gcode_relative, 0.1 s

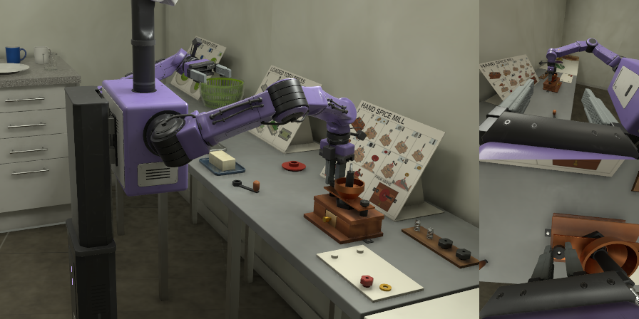R 585 -150 112, 0 0 -100, 34 -94 0, 25. L 370 323 344, 31 -95 -7, -95 -30 -7, 94. Base. Camera -345 -1723 784, 35 88 -32, 93 -36 3

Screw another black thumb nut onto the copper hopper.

T1 G91 G1 X0.0 Y0.0 Z0.0 A0.0 B0.0 C-12.0 S18.6
